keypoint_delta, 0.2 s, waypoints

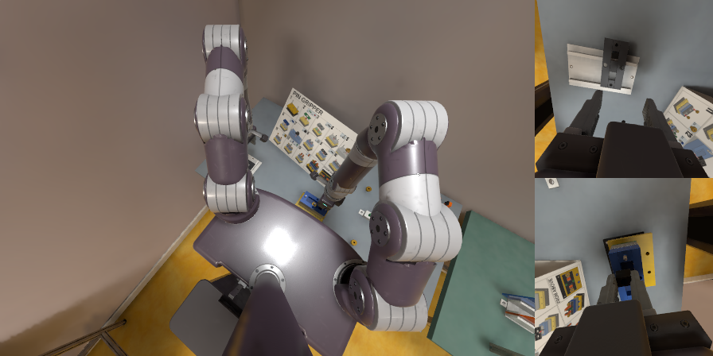R 230 763 208, 1 100 -1, -58 0 -82, 23. L -90 773 472, 0 100 1, 58 -1 81, 65. Base. Camera 922, 0 92 38, 100 0 0

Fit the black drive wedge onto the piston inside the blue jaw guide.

R479511506485501484512501521 L501500500 B500500500
